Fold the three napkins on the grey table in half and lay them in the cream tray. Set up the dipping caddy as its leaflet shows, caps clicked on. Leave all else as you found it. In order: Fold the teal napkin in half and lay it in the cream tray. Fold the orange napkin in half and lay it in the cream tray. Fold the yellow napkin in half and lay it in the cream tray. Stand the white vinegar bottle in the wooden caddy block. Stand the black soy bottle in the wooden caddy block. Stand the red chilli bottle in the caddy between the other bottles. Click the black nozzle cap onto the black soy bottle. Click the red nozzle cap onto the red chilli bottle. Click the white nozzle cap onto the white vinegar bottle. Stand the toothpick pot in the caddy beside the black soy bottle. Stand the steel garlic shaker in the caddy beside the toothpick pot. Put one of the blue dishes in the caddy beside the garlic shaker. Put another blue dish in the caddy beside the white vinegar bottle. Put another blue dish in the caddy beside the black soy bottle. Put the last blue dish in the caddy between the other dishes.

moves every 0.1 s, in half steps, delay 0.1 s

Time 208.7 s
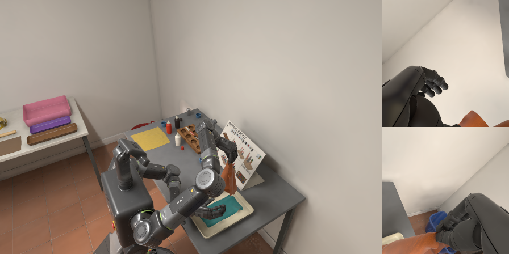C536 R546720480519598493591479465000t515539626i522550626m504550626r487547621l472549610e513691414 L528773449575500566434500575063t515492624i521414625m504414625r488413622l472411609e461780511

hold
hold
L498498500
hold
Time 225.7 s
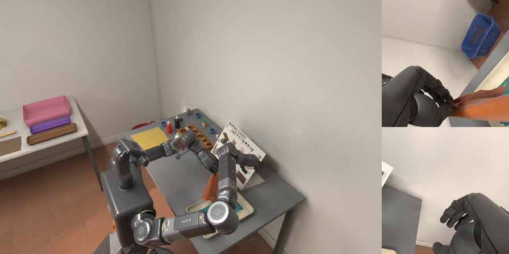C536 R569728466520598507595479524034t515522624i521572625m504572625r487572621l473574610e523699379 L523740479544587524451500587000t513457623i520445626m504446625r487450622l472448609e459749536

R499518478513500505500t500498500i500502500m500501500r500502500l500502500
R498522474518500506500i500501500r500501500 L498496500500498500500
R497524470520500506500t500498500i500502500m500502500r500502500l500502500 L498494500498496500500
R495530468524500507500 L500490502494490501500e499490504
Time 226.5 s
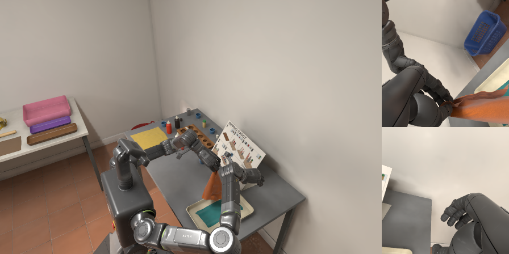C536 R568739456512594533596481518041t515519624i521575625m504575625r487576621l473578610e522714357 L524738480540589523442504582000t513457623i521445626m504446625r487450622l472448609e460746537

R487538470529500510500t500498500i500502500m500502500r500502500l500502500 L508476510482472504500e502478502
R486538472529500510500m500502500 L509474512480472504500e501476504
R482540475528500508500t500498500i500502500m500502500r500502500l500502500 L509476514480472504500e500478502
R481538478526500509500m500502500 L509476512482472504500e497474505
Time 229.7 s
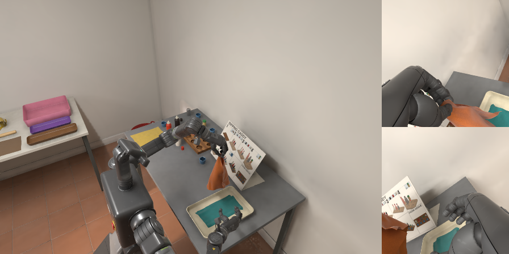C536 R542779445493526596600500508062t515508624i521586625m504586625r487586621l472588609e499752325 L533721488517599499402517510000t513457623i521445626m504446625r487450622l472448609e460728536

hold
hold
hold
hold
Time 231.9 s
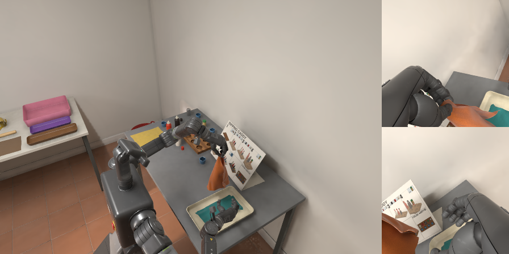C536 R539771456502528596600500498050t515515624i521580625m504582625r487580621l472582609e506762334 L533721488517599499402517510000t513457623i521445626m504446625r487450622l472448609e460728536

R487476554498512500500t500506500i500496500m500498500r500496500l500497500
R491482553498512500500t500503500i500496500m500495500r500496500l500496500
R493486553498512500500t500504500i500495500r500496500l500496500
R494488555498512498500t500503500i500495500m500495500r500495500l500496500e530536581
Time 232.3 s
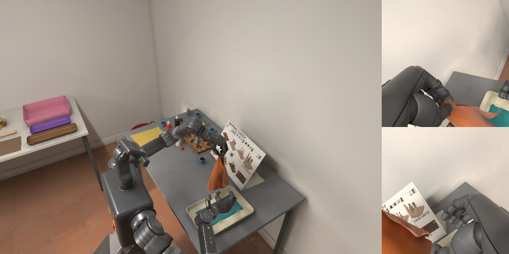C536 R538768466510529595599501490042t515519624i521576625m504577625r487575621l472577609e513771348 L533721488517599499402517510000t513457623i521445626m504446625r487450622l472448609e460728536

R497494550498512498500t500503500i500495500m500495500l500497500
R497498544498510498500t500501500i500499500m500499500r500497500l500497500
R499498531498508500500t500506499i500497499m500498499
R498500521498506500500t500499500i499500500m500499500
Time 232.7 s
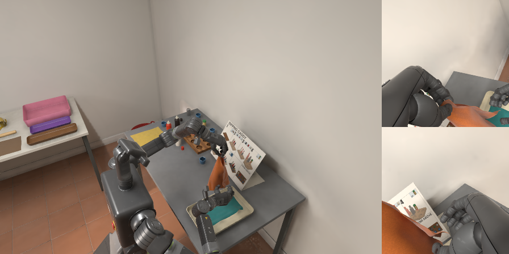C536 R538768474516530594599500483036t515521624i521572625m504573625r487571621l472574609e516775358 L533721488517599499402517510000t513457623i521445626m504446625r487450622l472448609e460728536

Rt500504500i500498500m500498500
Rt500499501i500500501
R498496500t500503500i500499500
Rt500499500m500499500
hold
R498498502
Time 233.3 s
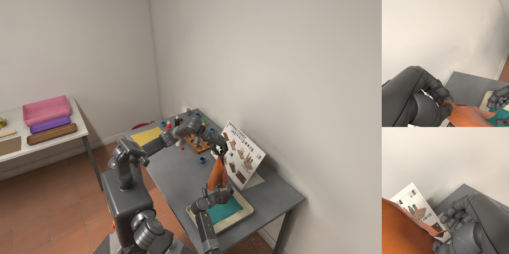C536 R538768476518531593598500481031t515524624i521570625m504571625r487571621l472573609e517777363 L533721488517599499402517510000t513457623i521445626m504446625r487450622l472448609e460728536

R499500506
R497500507t500504500i500496500m500496500r500496500l501496500
Ri500499500m500499500
Rt500501500m500498500r500499500l500498500
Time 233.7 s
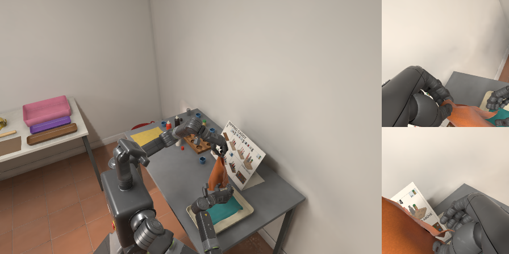C536 R539768477518531593598500481028t515525624i521568625m504569625r487569621l472571609e517777363 L533721488517599499402517510000t513457623i521445626m504446625r487450622l472448609e460728536

R498498500t500502500i500499500m500499500r500499500l500499500
Rt500508498i500495499m500497499
Rt500501500i500501500m500499500
Rt500506499i500498500m500498500
Rt500496501i500501501m500500501
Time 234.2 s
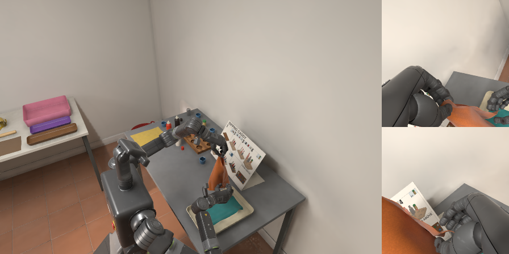C536 R539768477518531593598500481020t515531624i521566625m504566625r487567621l473569609e517777364 L533721488517599499402517510000t513457623i521445626m504446625r487450622l472448609e460728536

Rt500501501i500497501m500496501r500496500l500496500
Rt500498501i500498500m500499500
Rt500505499i500497499m500498499
Rt500501500i500497500m500498500
Rt500501500i500499500m500499500r500496500l500496500
Rt500504499i500498500m500499500
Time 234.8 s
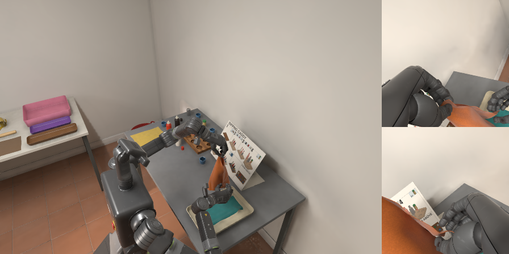C536 R539768477518531593598500481016t515532624i521563625m504563625r487563621l472565609e517777364 L533721488517599499402517510000t513457623i521445626m504446625r487450622l472448609e460728536

Rt500501500i500498500m500497500r500499500l500498500
Rt500501500i500499500m500499500r500499500l500499500
Rt500507498i500496499m500497499r500497500l500497500
Rt501514495i500492497m500496498r500496500l500496500
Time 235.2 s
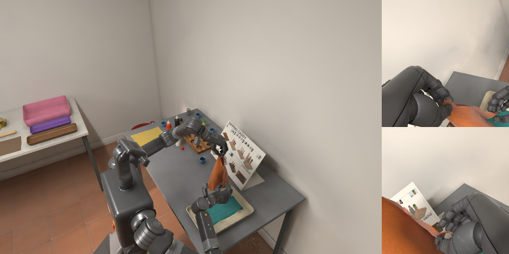C536 R539768477518531593598500481013t515533624i521561625m504561625r487560621l472562609e517777364 L533721488517599499402517510000t513457623i521445626m504446625r487450622l472448609e460728536

Rt501515495
Rt501509497m500497499
Ri500497499r500499500
Ri500496499r500499500l500499500
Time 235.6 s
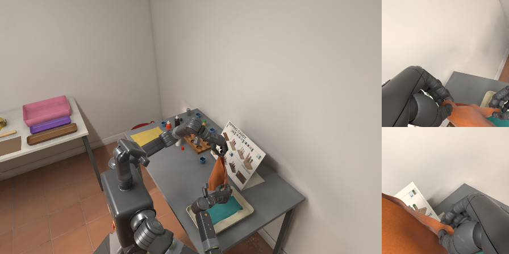C536 R539768477518531593598500481000t516544620i521556623m504558624r487557621l472558609e517777364 L533721488517599499402517510000t513457623i521445626m504446625r487450622l472448609e460728536

Rt501505498m500499500
Ri499495499r500499500
Rm500499500r500499500l500499500
Rt501505498i499494498m500499500
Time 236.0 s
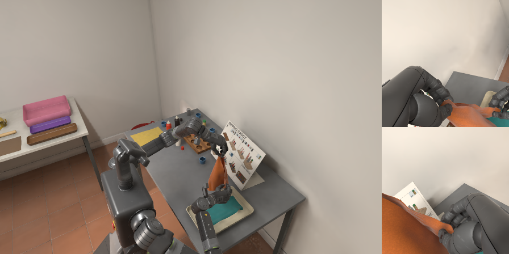C536 R539768477518531593598500481000t515545620i521556624m504556623r487556621l472557609e517777364 L533721488517599499402517510000t513457623i521445626m504446625r487450622l472448609e460728536

Rt501506498r500499500
Rm500499500r500499500l500499500
hold
Ri500494498m500498500r500499500
hold
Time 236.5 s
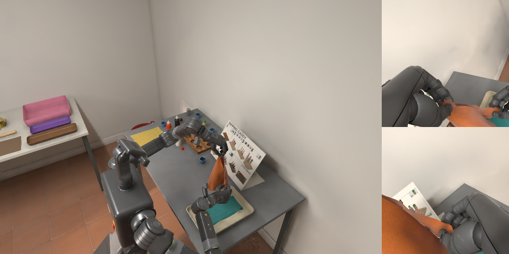C536 R539768477518531593598500481000t515545621i520556624m504556624r487554621l472556609e517777364 L533721488517599499402517510000t513457623i521445626m504446625r487450622l472448609e460728536

Rt501506498i500493498r500499500
Rl500499500
Rt501507498r500499500
hold
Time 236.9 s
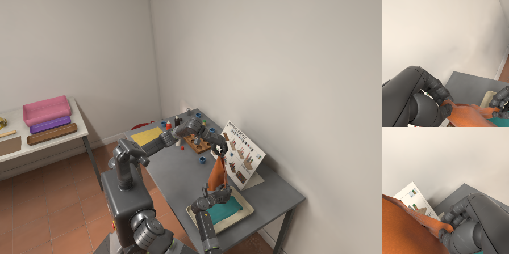C536 R539768477518531593598500481000t515545621i521556625m504555624r487553621l472555609e517777364 L533721488517599499402517510000t513457623i521445626m504446625r487450622l472448609e460728536

Rm500498499r500499500l501499500
Rt501507497i499492497
Rr500499500
hold
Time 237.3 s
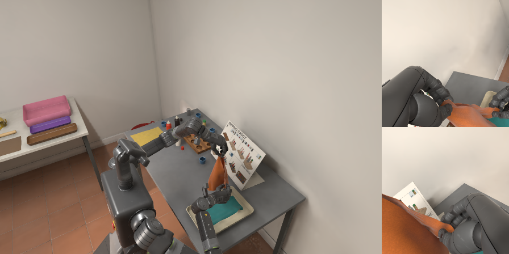C536 R539768477518531593598500481000t515546621i521556625m504554624r487552621l473554609e517777364 L533721488517599499402517510000t513457623i521445626m504446625r487450622l472448609e460728536

hold
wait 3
R496496499 L498498500
R495496495498500500500 L500498502500502500500
R494496491494500501500 L505500503500504498500
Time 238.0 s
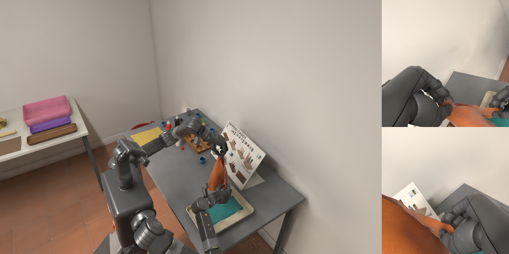C536 R539768477518531593598500481000t515546621i521556625m504554624r487552621l473554609e517777363 L533721488517599499402517510000t513457623i521445626m504446625r487450622l472448609e460728536

R495494485488500503500 L507502503498506498500
R492492481484502503500 L511506504498506498500
R491490477482502502500 L513508505500508500500
R488488472478502503500 L517510504500512500500
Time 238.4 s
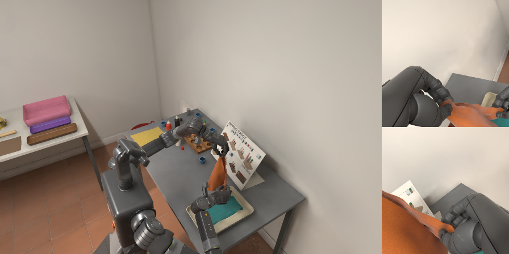C536 R538768474517537591598501481000t515546621i521556625m504554624r487552621l473554609e518775362 L534722488517598497402518513000t513457623i521445626m504446625r487450622l472448609e460730536

R485486469474502504500e517462494 L521512504500514498500
R482484467473502506500e521458502 L523514503500514498500
R482484467471502506500 L525514503500514498500
R481484469469502507500 L525516503500516498500
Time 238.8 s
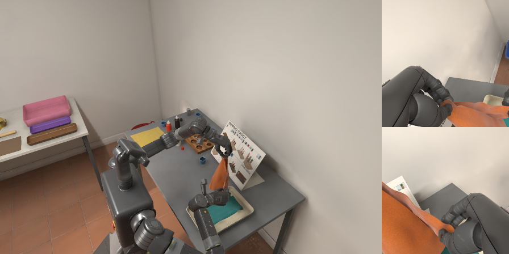C536 R536766468518551584598500479000t515546621i521556625m504554624r487552621l473554609e521768362 L539725489517598496404518521000t513457623i521445626m504446625r487450622l472448609e461732536

R479480470468502505500 L525516501499516496500
R478480474468502505500 L523518501500516498500
R478480474468502505500 L522520499500516498500
R479480478468502505500 L524518497500516498500
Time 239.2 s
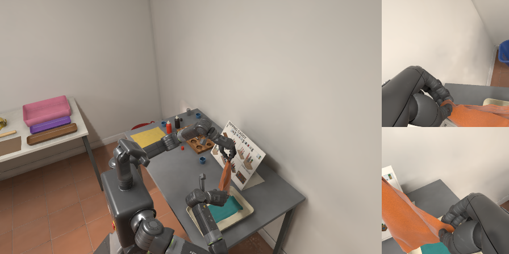C536 R532764461516568571597500478000t515546621i521556625m504554624r487552621l473554609e525762365 L544729489518598494407519531000t513457623i521445626m504446625r487450622l472448609e463734534

R479480480468502505500e520448535 L523520495500516498500
R476478483469502507500e522434534 L523520495500514498500
R476478485469502507500e521418528 L523522495500514498500
R475478487469502507500e516400525 L521524491500516498500
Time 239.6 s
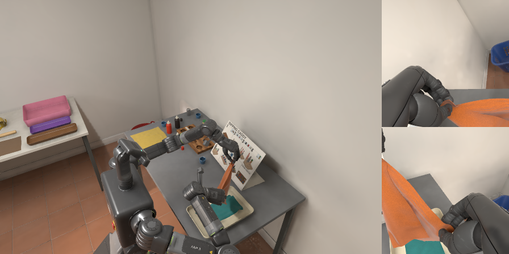C536 R528760456513583554597500476000t515546621i521556625m504554624r487552621l473554609e530748373 L550733487518598491411520542000t513457623i521445626m504446625r487450622l472448609e465737531

R475476489468502505500e510382518 L521522491500516498500
R473474490468502505500e501380522 L520524489499516496500
R474476491469502507500e495388522 L522524487500516498500
R472476494469502507500e488396527 L522526487500516498500e511506483
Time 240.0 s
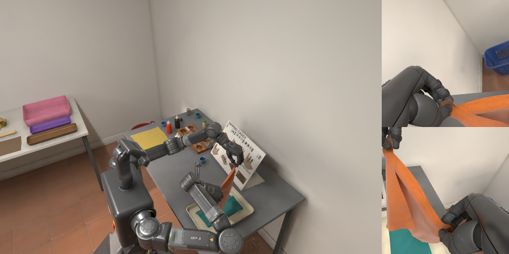C536 R523757453511593535597498475000t515546621i521556625m504554624r487552621l473554609e531726377 L555739485518598489417521551000t513457623i520445626m504446625r487450622l472448609e467739527

R472476496469504507500e483404533 L522526487500516498500e512504479
R471472496470504504500e480412537 L520522487500514498500
R471474498473502506500e479426533 L518522488500512498500
R474480502475500506500e478436531 L513522487500512498500
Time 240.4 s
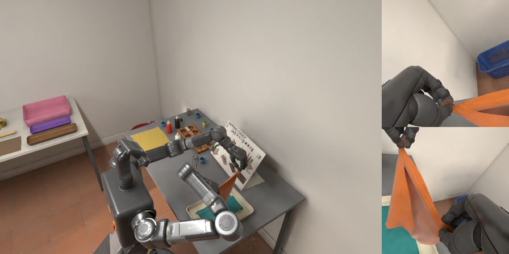C536 R519753452508598518596497473000t516546621i521557625m504554624r487552621l473554609e528712382 L559743482517598487422521559000t514457623i521445626m504446625r487450622l472448609e469739524

R478482503479500505500e477444528 L512518489500510498500
R480486502482500504500e481458525 L510514492500508498500
R484488501486500503500e485470518 L509512496500506498500
R486490501490500502500e487476513 L505508497e502494498
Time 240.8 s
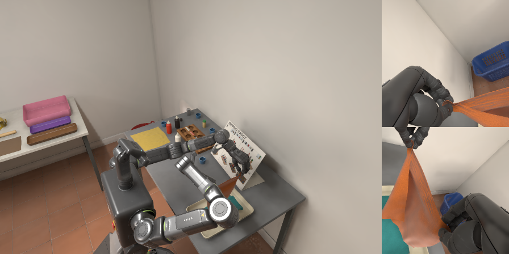C536 R515750451505600504596497473000t516547621i521559625m504554624r487552621l473554609e524701388 L561747479516598485427522564000t514457623i521445626m504446625r487450622l472448609e470740521

R490494500494500501500e489480506 L504504499500502498500e500488502
Re493488504
hold
hold
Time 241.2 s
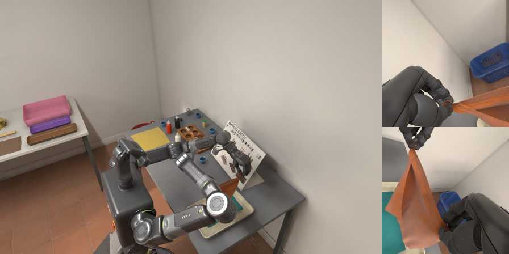C536 R514748452504600499596496473000t517548620i521560626m504554624r487552621l473554609e522697389 L562749478516597484429523566000t514457623i521445626m504446625r487450622l472448609e470739520

R494498499
hold
hold
hold
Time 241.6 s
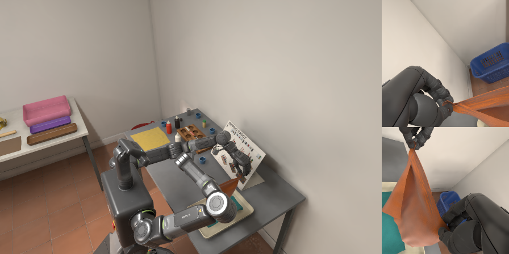C536 R514748452503600499596496473000t517548620i521560626m504554624r487552621l473554609e522697389 L562749478516597484429523566000t514457623i521445626m504446625r487450622l472448609e470740521

hold
hold
hold
hold
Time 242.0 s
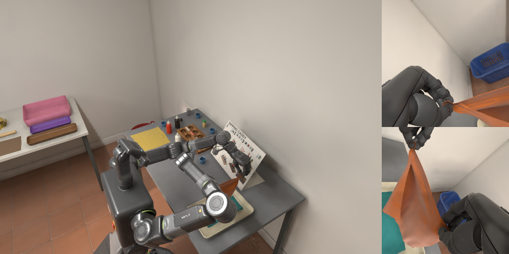C536 R514748452504600499596496473000t517548620i521560626m504554624r487552621l473554609e522697389 L562749478516597484429523566000t514457623i521445626m504445625r487450622l472448609e470740521

hold
hold
hold
hold
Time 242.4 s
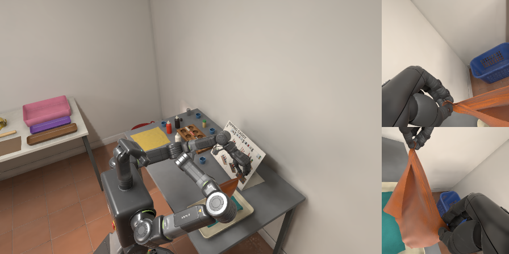C536 R514748452504600499596496473000t517548620i521560626m504554624r487552621l473554609e522697389 L562749478516597484429523566000t514457623i521445626m504445625r487450622l472448609e470740521

hold
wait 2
R496498499500496500500 L499496506
R498494498500494500500e494490491 L498496509
R502490500500488498500e490482482 L494496511
